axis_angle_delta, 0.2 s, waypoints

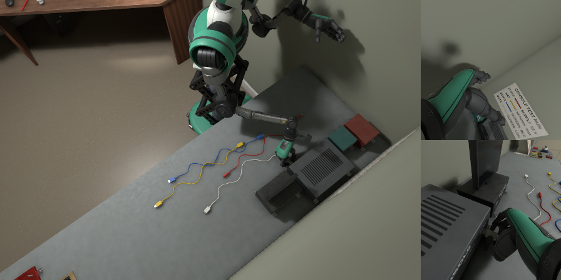R 478 -429 20, 43 -20 -88, -49 -87 -5, 6, tips 17 32 107, 18 60 109, 6 45 63, -10 43 56, -22 42 51. L 475 9 436, 50 -86 -12, -85 -51 11, 96, tips 15 12 123, 21 -106 124, 4 -106 125, -13 -107 122, -28 -104 102. Base. Camera 324 -968 1465, -17 35 -92, 95 32 -6

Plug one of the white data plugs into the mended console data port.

right position: 0.3 0.3 0.3; rotation: 0.19 -0.86 0.48 0.1; gripper: 0.0; thumb: 0.2 0.8 -0.4; index: 0.2 -1.1 -0.6; middle: 0.0 -0.1 0.1; ring: 0.0 -0.1 0.0; little: 0.0 0.0 0.0
left position: 0.1 0.0 0.0
base: 0.0 0.0 0.0
